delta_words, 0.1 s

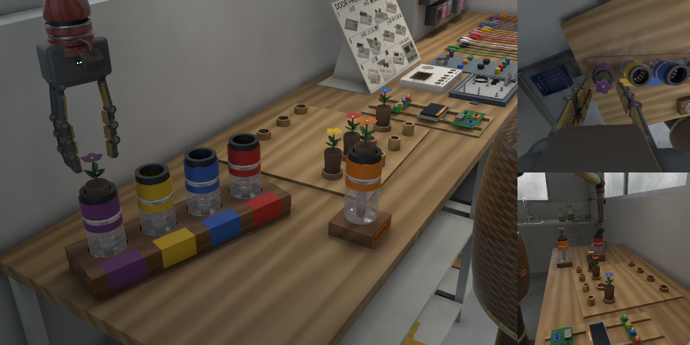R -276 381 804, 0 100 0, 79 0 62, 54. Base. Camera 614, -1 47 88, 100 3 0

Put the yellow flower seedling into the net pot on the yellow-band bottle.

R right 7 up 23 away 5 tipaway 0 B500500500
